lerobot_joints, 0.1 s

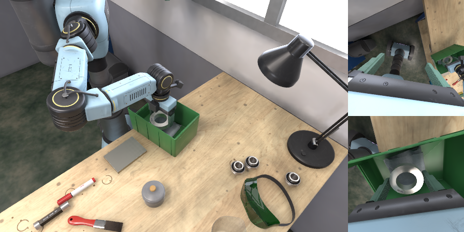R joints 104 95 -113 128 -96 85 -9, 280 -423 74, -2 1 -100, 67 -74 -2, 83. L joints 133 5 -95 79 -47 97 -105, 355 -39 398, 0 0 -100, 0 -100 0, 110. Torso joints 331. Camera 237 -1047 804, 10 65 -76, 99 -15 0
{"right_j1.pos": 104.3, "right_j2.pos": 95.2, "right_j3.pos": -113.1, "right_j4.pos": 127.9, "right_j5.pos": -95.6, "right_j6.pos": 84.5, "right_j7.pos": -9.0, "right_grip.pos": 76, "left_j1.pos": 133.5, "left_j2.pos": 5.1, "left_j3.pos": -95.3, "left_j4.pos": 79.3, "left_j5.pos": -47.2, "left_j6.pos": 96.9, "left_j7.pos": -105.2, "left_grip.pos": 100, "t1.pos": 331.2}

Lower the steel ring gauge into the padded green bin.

{"right_j1.pos": 100.8, "right_j2.pos": 94.2, "right_j3.pos": -115.4, "right_j4.pos": 127.2, "right_j5.pos": -98.9, "right_j6.pos": 79.7, "right_j7.pos": -8.4, "right_grip.pos": 71, "left_j1.pos": 133.5, "left_j2.pos": 5.2, "left_j3.pos": -95.3, "left_j4.pos": 79.5, "left_j5.pos": -47.2, "left_j6.pos": 96.9, "left_j7.pos": -105.2, "left_grip.pos": 100, "t1.pos": 331.4}
